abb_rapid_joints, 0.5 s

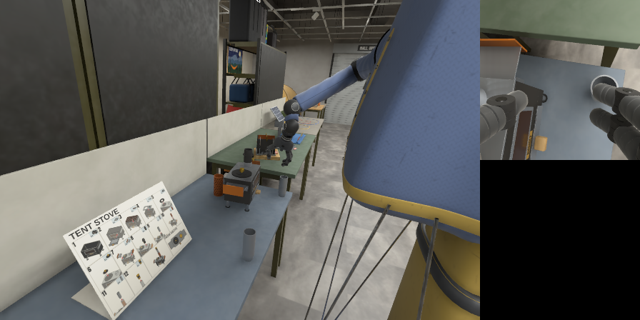R joints 96 83 -129 124 -58 -48 -65, 533 -631 260, 32 -39 -86, -94 -22 -26, 71, tips 0 -47 176, 15 46 178, -15 46 178. Torso joints 898. Base. Camera 182 664 721, 39 -85 -34, -90 -43 5
MoveAbsJ [95.7,82.7,-128.8,123.7,-58.3,-47.6,-64.6], vmax, fine, tool0;
g_MoveTo 70.6;
Set_thumb [0.0,-47.4,176.5];
Set_index [15.2,45.5,178.1];
Set_middle [-15.2,45.8,178.0];
Set_torso [897.7];
Set_base [0.0,0.0,0.0];

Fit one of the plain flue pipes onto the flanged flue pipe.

MoveAbsJ [88.3,89.1,-134.1,127.1,-29.1,-63.2,-109.8], vmax, fine, tool0;
g_MoveTo 70.9;
Set_thumb [0.0,-47.6,176.5];
Set_index [15.2,45.8,178.1];
Set_middle [-15.2,46.1,178.0];
